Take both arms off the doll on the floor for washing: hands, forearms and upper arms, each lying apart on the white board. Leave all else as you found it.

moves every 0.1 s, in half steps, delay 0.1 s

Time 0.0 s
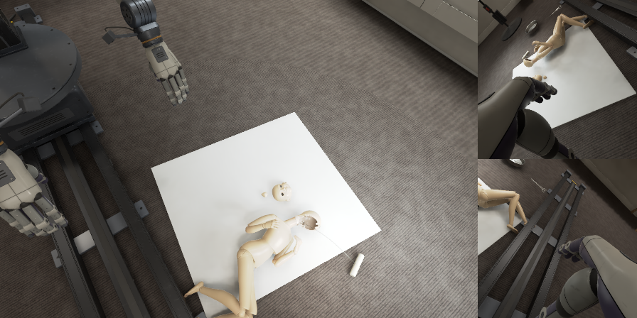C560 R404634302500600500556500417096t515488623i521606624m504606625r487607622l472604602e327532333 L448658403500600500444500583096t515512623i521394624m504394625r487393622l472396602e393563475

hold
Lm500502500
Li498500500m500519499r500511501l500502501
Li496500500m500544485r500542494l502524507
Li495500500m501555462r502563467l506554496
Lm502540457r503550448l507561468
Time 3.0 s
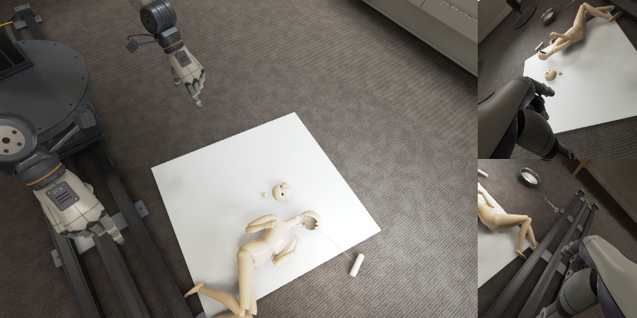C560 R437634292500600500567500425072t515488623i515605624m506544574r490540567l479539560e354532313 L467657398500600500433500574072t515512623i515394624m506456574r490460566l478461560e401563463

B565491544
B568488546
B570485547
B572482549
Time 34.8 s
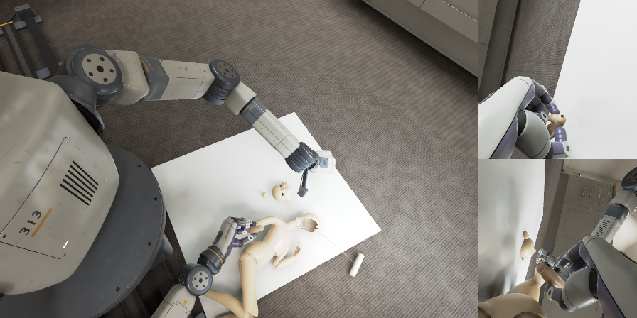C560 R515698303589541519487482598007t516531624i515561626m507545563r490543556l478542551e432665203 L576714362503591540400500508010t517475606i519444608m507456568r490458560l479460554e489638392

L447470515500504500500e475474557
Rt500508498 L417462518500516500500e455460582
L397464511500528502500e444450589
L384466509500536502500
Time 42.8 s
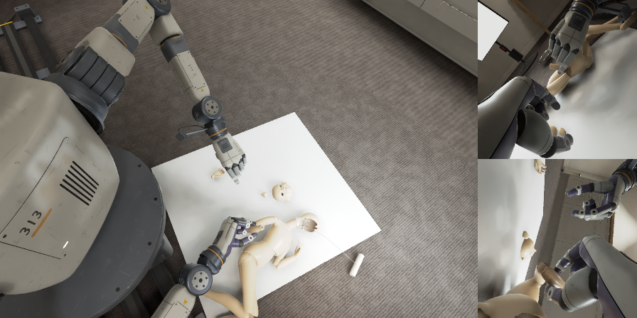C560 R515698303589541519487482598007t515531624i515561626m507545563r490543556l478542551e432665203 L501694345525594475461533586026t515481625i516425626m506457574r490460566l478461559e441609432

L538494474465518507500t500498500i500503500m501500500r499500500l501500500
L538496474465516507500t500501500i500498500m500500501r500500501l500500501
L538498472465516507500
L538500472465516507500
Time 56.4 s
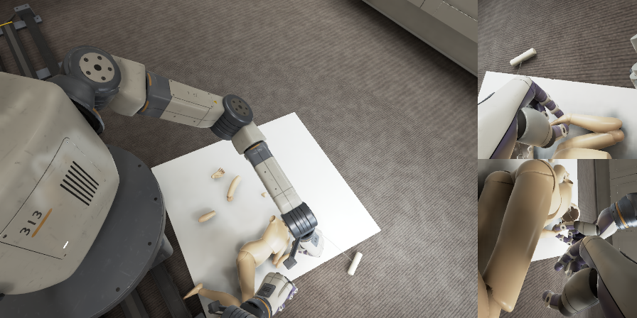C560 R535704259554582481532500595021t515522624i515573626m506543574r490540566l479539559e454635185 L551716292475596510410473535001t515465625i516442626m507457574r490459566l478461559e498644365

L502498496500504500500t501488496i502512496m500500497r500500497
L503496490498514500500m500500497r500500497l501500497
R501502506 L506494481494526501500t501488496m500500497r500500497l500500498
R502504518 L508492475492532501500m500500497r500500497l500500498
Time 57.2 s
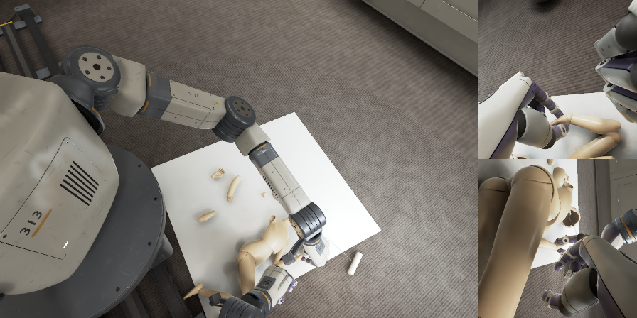C560 R535705264554582481532500595021t515522624i515573626m506543574r490540566l479539559e456637188 L553714286478597510424476561000t515464624i516442626m507456567r490460558l479460553e500642362

R501506534 L506496477488528501500
R503506534 L508498475486530503500m500499498r499499499l500499499
R501506534 L508496473484532503500
R503506534 L507496471482534504500
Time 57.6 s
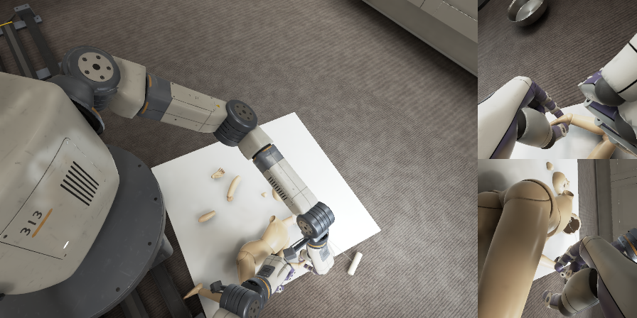C560 R535706271554582481532500595021t515522624i515573626m506543574r490540566l479539559e458639193 L554713281478597507439481577000t515464624i516442626m507456564r490458557l478459552e500642358

R503506530 L508496473484532503500r500499499
R501506530 L506498477486526503500
R500504522 L505498486490516503500
L501500494
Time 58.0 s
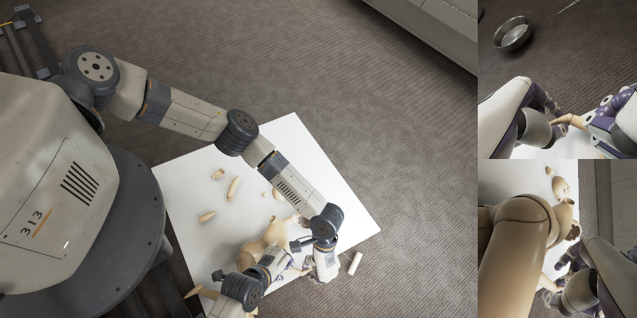C560 R536707278554582481532500595021t515522624i515573626m506543574r490540566l479539559e460642198 L556712275477597501458489590001t515464624i516442626m507455563r490457556l478458551e501642350

hold
R500498500
hold
R502502500
R512514495502504504500
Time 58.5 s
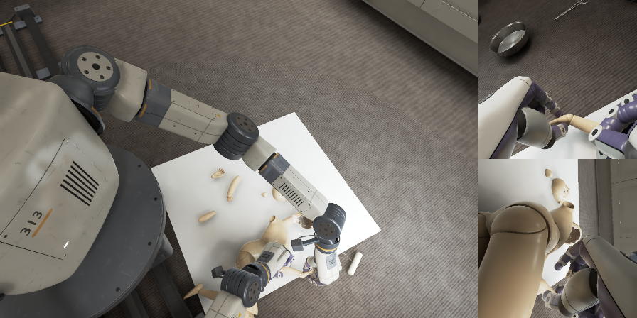C560 R536708279554582481532500595021t515522624i515573626m506543574r490540566l479539559e460643199 L556712274476597500460490591001t514464624i516442626m507455563r490457556l478458551e501642349

R521528492503508506500
R525532492503508506500
R524530494503504506500
R519526492
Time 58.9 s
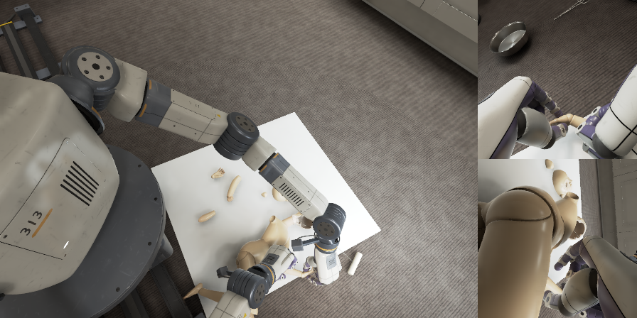C560 R539712278550584481536500593021t515522624i515573626m506543574r490540566l479539559e461643202 L556712274476597500460490591001t514464624i516442626m507455563r490457556l478458551e501642349

R514522495
R508516495
Lt503489497
hold
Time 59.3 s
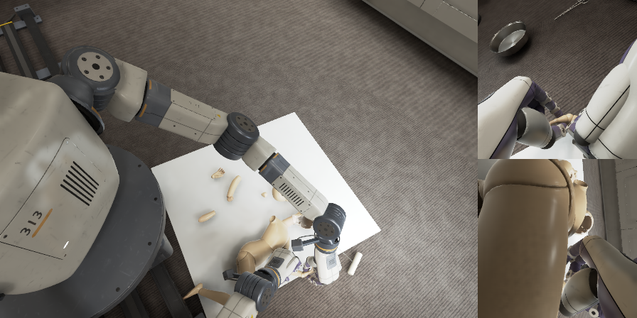C560 R542717277549585481536500593021t515522624i515573626m506543574r490540566l479539559e463643205 L556712274476597500460490591001t514464624i516442626m507455563r490457556l478458551e501642349

hold
Rt500504500i500494499 Lt503482494i503517493
Lt504478491i504522490
Rt500504500i500494500 Lt504477491
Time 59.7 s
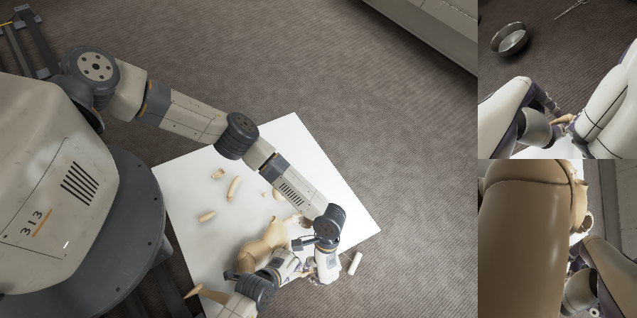C560 R542717277549585481536500593020t515523624i515571626m506543574r490540566l479539559e463643205 L556712274476597500460490591000t515464624i516442626m507455563r490457556l478458551e501642349

Rt500504500i500496500 Li504522490
Ri500496500
Rt499503500i500495500
Rt500504500i499500500
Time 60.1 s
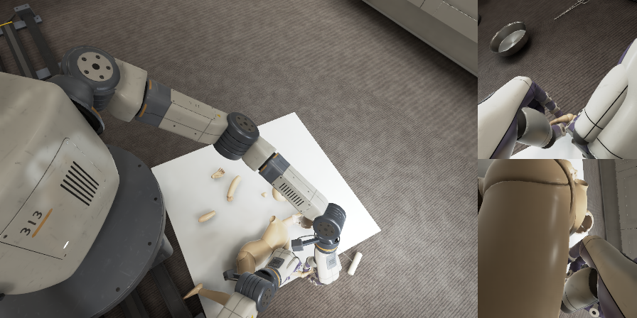C560 R542717277549585481536500593012t516528624i515566625m506543574r490540566l479539559e463644205 L556712274476597500460490591000t515464624i516443625m507455563r490457556l478458551e501642349

Rt500504500i500501500
Rt500499500i500497499
Rt500507498i502488497m500500499r500500499l500500499
Rt501514496i503481495m500500497r500500497l501500497
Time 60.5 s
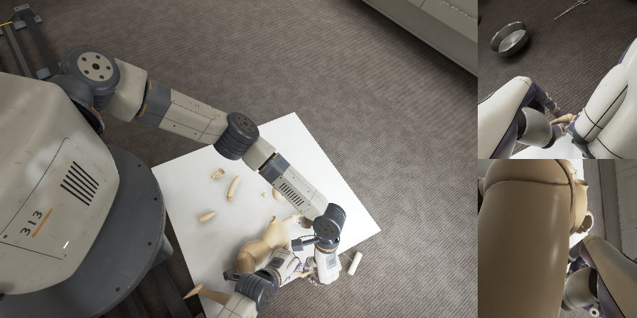C560 R542717277549585481536500593010t515530624i515566626m506543574r490540566l479539559e463644205 L556712274476597500460490591000t515464624i516443625m507455563r490457556l478458551e501642349

Rt501512497i502486496m500500497
Ri502486496m500500497r500500497 L504498500
Rt501512496m500500497r500500497l500500498 L510496495
Rt501514496i502485495m500500497l500500498 L515494493
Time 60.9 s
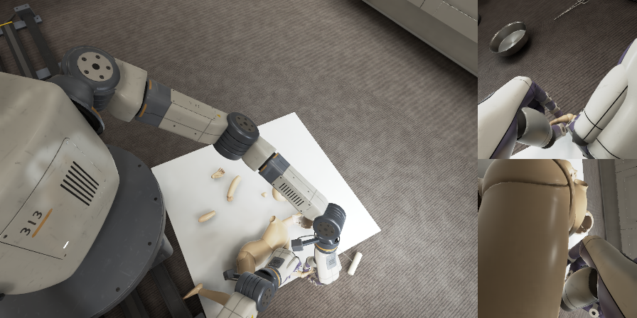C560 R542717277549585481536500593008t515531624i515563625m506544571r490540563l479539556e463644205 L556712274476597500460490591000t515464624i516443625m507455563r490457556l478458551e501642349

Rt502516495i503483494m500500497r500500497l500501498 L519494490
Ri503482494m500500497r500500497l500501498 L517492492
Rt501517495m500500497l500501498 L513482493
Rt501517494m500500497r500501498l500501498 L512470495
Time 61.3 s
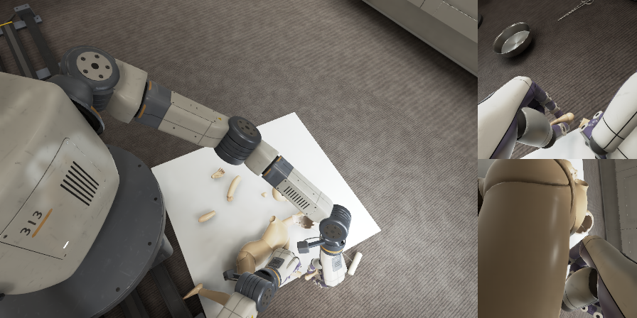C560 R542717277549585481536500593007t516531624i515563625m506544567r491540559l479540554e463644205 L559711272476597500460490591000t516464624i516443625m507455563r490457556l478458551e502640344

Rt501518494i503482493m500500497l500501498 L508466497
Ri503481493m500501498r499501499 L506472499
Rt501518494r499501499
Rt501519494m500501499 L500496500
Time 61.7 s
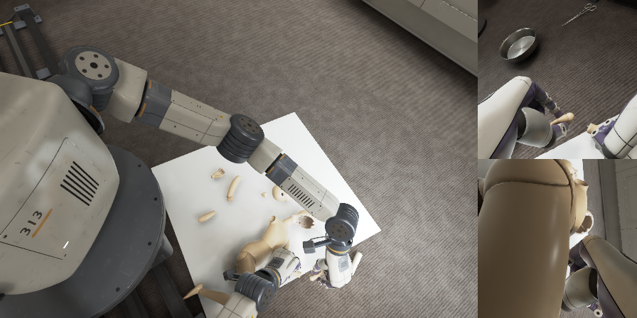C560 R542717277549585481536500593007t516531624i515562625m506544564r490541557l478541551e463644205 L561705272476597500460490591000t516464624i516443625m507455563r490457556l478458551e504638344

L500500500500502500500
Rt501520493i504480492r500501499 L500500500
Ri504479492
Rt501518494i504481493r500501499 L498496500t502479492i504520492
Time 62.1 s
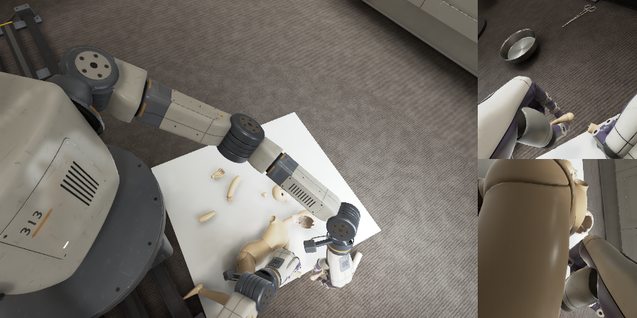C560 R542717277549585481536500593008t516531624i515562625m506545563r490542557l478542551e463644205 L561705272476597500461490592000t516464624i516443625m507455563r490457556l478458551e504637344

Rt500515495i502483494r500501499 L494476503t502483494i503517494
Rt500513496i501486495 L489450511t501485495i500515494e508484545
Rt499511497i500487496 L482428526t502487496i497514494e509480572
Rt500510497i501489497 L472420545498500502500t503488496i501513495e504480590
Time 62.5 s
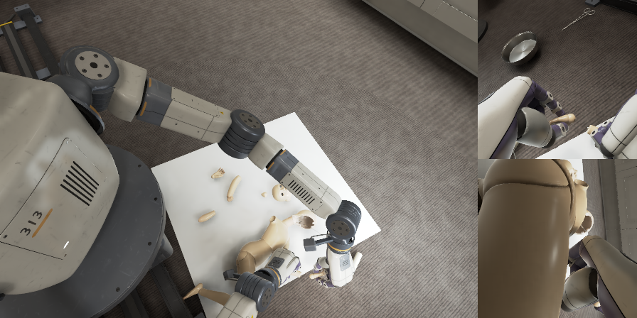C560 R542717277549585481537500593008t516530624i516562625m506545563r490543556l478542551e463643205 L560700272476597500461490592000t515464624i517442626m507455563r490457556l478458551e504636349

Rt500509497i501490497 L462430566496500504500t503489496i502511496
L455442582495500507500t502489497
Rt500508498 L454462593495500507500t501490497i502510497
Ri501491497 L453476599495500507500
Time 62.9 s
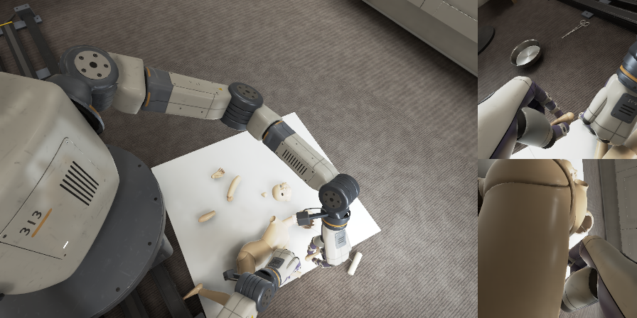C560 R542717277549585481536500593009t516530624i515563625m506545563r490543556l478542551e463643205 L553685284475597498461492592000t517464624i516443626m507455563r490457556l478458551e503633369

Rt500508498 L453490601495500507500
Ri501492498 L453498601495500509500i501510497
L455506603495500507500
L455512604495500507500t500491497e444482587
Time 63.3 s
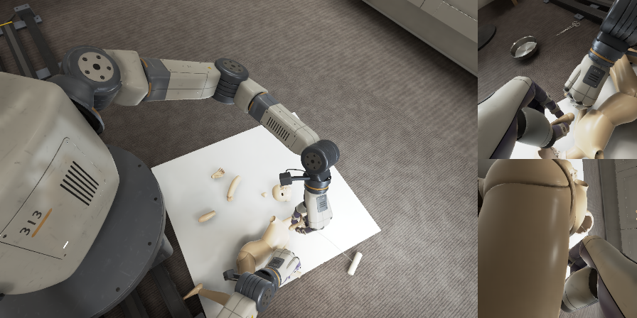C560 R542717277549585481536500593009t516530624i515563625m506545563r490543556l478542551e463643205 L543682304472596495461494592001t516465625i516442626m507455563r490457556l478458551e494633390

L457520602495500507500e443478580
L457524602495500507500
L457530602495500507500i501509497
L459534598
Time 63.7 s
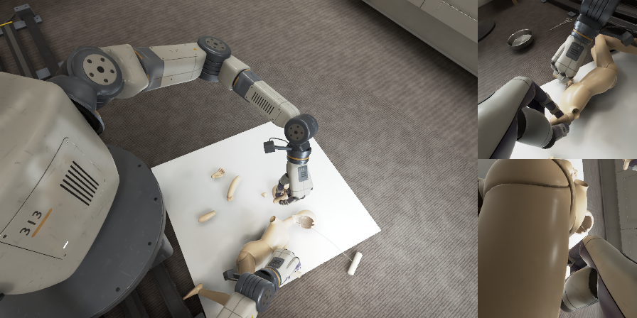C560 R542717277549585481536500593009t516530624i515563625m506545563r490543556l478542551e463643205 L534685325468594491461496592001t516465624i516443626m507455563r490457556l478458551e482629407

L461536596496500504500
L461540596495502507500
L460546594495500507500
L460552594494500505500
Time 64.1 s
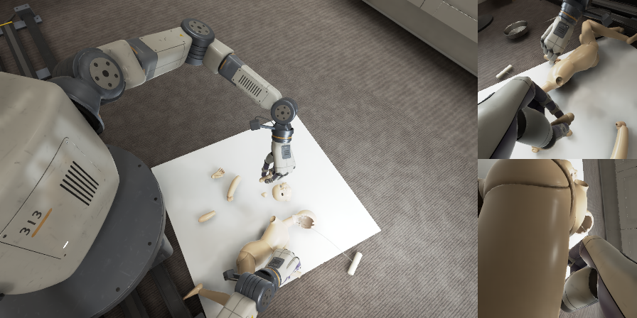C560 R542717277549585481536500593009t516530624i515563625m506545563r490543556l478542551e463643205 L525692345465593488461498592001t516465624i516442626m507455563r490457556l478458551e471624417

L464556592496500504500
L466562587496500504500
L469566575496500504500
L474566565
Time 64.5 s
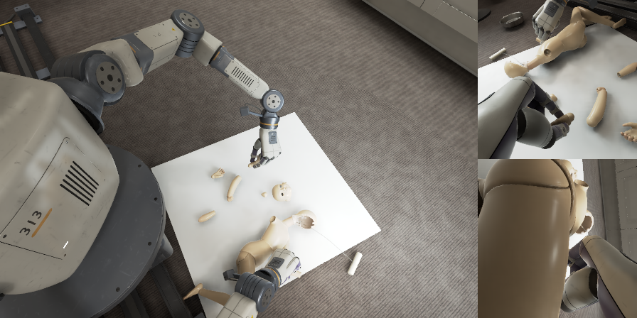C560 R542717277549585481536500593009t516530624i515563625m506545563r490543556l478542551e463643205 L518704363462591485461499592001t516465624i516442626m507455563r490457556l478458551e464622422

L482556542
L488544525e503516492
L495534512
L499528506
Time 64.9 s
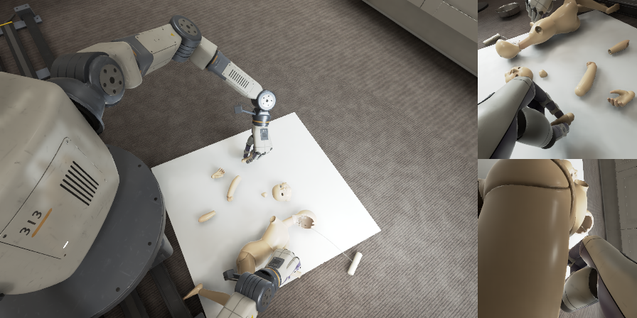C560 R542717277549585481536500593009t516530624i515563625m506545563r490543556l478542551e463643205 L513715373461591483461500592001t516465624i516442626m507455563r490457556l478458551e462626421

L498516500
hold
L498504502t498492498i502510497
hold
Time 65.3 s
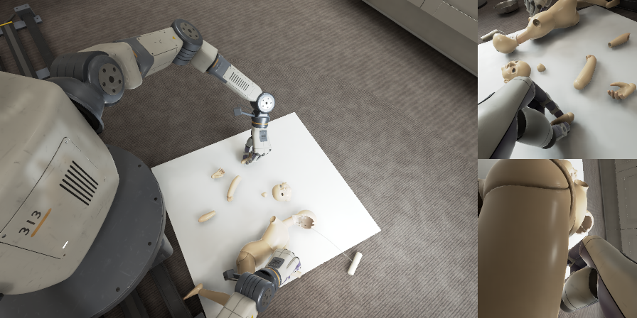C560 R542717277549585481536500593009t516530624i515563625m506545563r490543556l478542551e463643205 L513719374461591484461500592000t517464624i516442626m507455563r490457556l478458551e462628420

hold
Lt499496499i501506498
L500502500t500501500i499500500
Lt500502500i499498500
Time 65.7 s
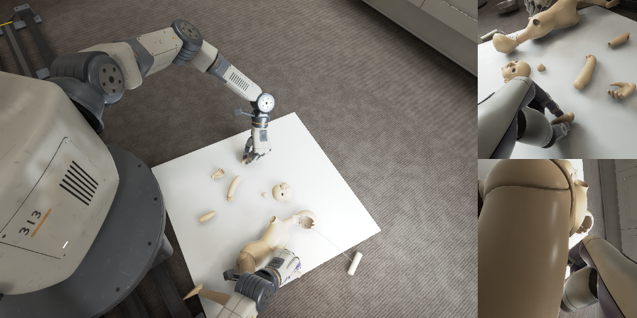C560 R542717277549585481536500593009t516530624i515563625m506545563r490543556l478542551e463643205 L513719374461591484461500592000t517464624i516442626m507455563r490457556l478458551e462628420

L498500500t500504500i499496500
Lt499511500i499490499m500500502r500501502l500501501
L502494500t498521500i499483499m500503504r500503503l500501504
L509474491t498514500i500487499m500501507r500502506l500501503
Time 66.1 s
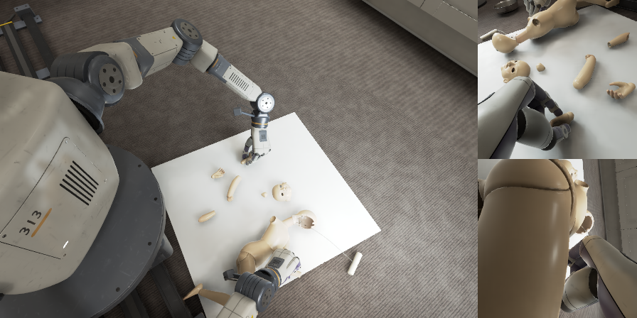C560 R542717277549585481536500593009t516530624i515563625m506545563r490543556l478542551e463643205 L513719374461591484461500592008t517469624i515437626m507455563r490458556l478459551e462628420

L518452478498498496500t499506500i500494500m499500506r500501504l501501505
L524442458495492484500m499499506l500500503
L527444441492486475500m500500504r500500502l500500503
L527450427491482469500m500500502r500500502l500500502
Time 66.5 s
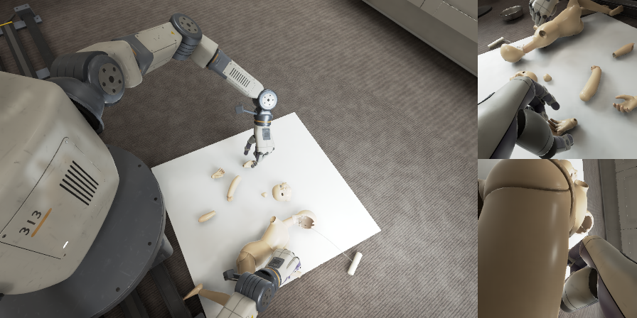C560 R542717277549585481536500593009t515530624i515563625m506545563r490543556l478542551e463643205 L516711370466592482459503591027t515482625i515424626m506457571r490460562l478460557e462624422

L529456421491482469500m500500502r500500502
L529462417491482469500r500500502
L531468417491482467500r500500502
L528476413489480467500r500500502l501501501
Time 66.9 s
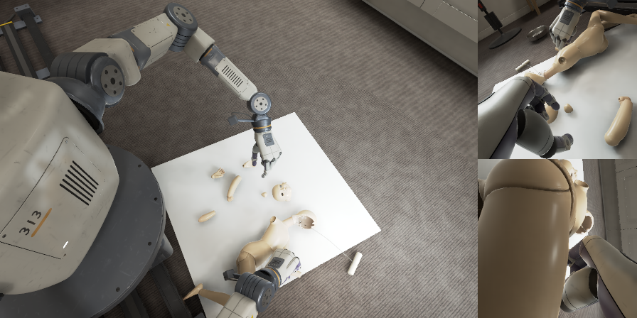C560 R542717277549585481536500593009t515530624i515563625m506545563r490543556l478542551e463643205 L523702354489596474451518585026t515482625i515424626m506457574r490460564l478460559e459619425

L526482413489482469500e511520489
L523488426491484473500
L524492436494486476500
L521496440494488478500
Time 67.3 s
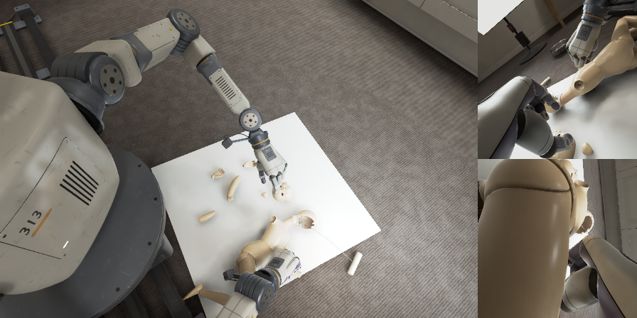C560 R542717277549585481536500593009t515530624i515563625m506545563r490543556l478542551e463643205 L530697337513594468446534577026t515482625i515424626m506457574r490460566l479461560e461622423

L522500434492488479500
L525508427492488477500e555518463
L526522433496490482500e542538458
L521534448e528544459
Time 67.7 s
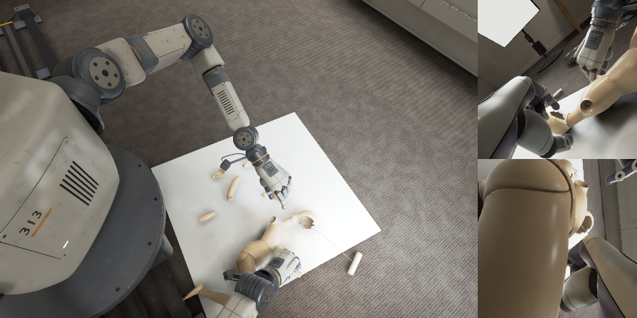C560 R542717277549585481536500593009t515530624i515563625m506545563r490543556l478542551e463643205 L535697323531588465446547570026t515482625i515424626m506457574r490460566l479461560e471624417

L515526470500498498500e518528472
Le509512487
hold
hold
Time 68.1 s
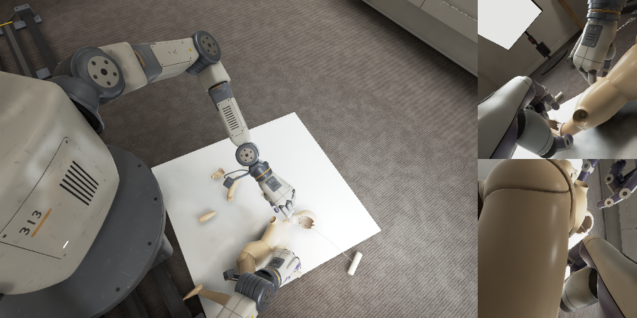C560 R542717277549585481536500593009t515530624i515563625m506545563r490543556l478542551e463643205 L539702316535587465446549569026t515482625i515424626m506457574r490460566l479461560e475630411

hold
L507518491
L515536485
L516542480500502500500
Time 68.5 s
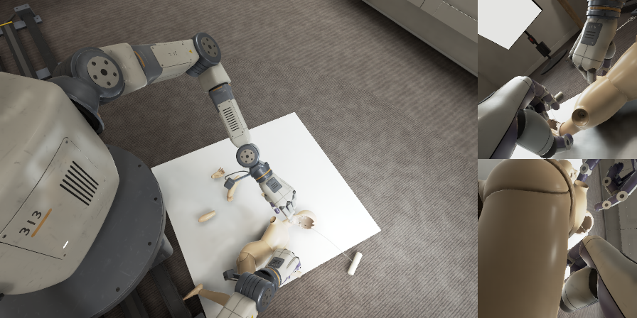C560 R542717277549585481536500593009t515530624i515563625m506545563r490543556l478542551e463643205 L540704315534587465446549569026t515482625i515424626m506457574r490460566l479461560e475631411

L515536485
L513532487
L511528489
L507518493
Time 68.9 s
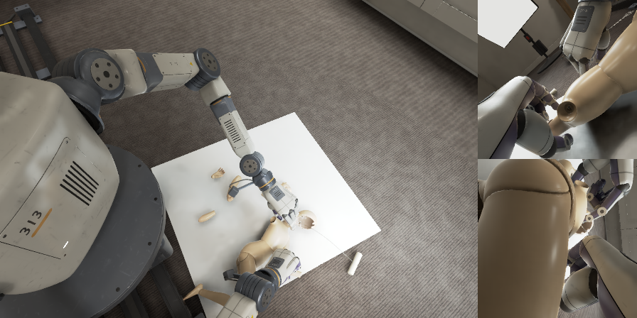C560 R542717277549585481536500593009t515530624i515563625m506545563r490543556l478542551e463643205 L543712312534587465447549569026t515482625i515424626m506457574r490460566l479461560e475640405

hold
hold
hold
Rt501515496i503484495m500500501r500500501l500500501 Lt499495500i500506500
Rt502525491i505474489m500500502
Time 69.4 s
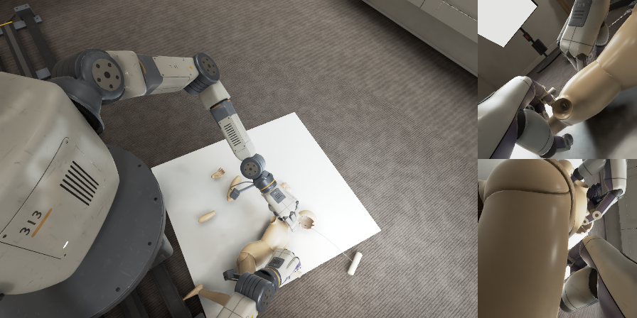C560 R542717277549585481536500593009t515530624i515563625m506545563r490543556l478542551e463643205 L543713311534587465447549569026t515481625i515425626m506457574r490460566l479461560e474642404

Rt503529488i506471486m500500501 Lt500495500i500506500
Rt503530488i506470486 Lt500495500i500507500
Rm500500499r500500499l500500499 Lt500495500i500507500
Lt500495500i500502500
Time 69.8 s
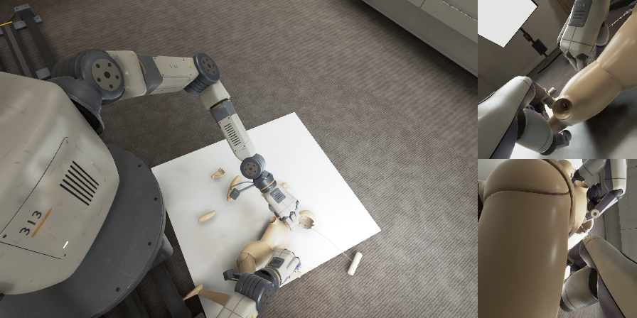C560 R542717277549585481536500593007t515531624i515561625m507545564r490543557l478542552e463643205 L543713311534587465447549569016t515475625i515431626m506457574r490460566l479461560e474642404

Lt500494499i501509498
Lt502482495i503520494m500500497r500500497l500500498
Lt503472490i505531488
Lt503470488i506533486m500500497r500500497l501500497
R504500500502500504500 Lt502469488i504534486m500500497r500500497
R514502499505498514500 Lm500500497r500500497l501499497
